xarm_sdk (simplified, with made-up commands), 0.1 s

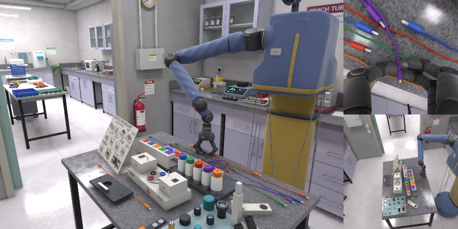R 442 -340 2, 1 0 -100, 24 -97 0, 14, tips 0 -18 158, 15 24 158, -15 14 159. Base. Camera 1671 472 690, -71 -65 -27, -67 74 -1
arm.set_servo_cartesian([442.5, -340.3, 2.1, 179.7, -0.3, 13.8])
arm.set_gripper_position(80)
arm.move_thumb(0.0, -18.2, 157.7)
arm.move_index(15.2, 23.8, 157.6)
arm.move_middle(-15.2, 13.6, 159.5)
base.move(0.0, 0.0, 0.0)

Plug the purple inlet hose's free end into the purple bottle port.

arm.set_servo_cartesian([442.6, -339.8, -0.2, 180.1, -0.1, 13.9])
arm.set_gripper_position(0)
arm.move_thumb(0.0, -12.2, 154.4)
arm.move_index(15.2, 19.2, 157.8)
arm.move_middle(-15.2, 9.1, 157.3)
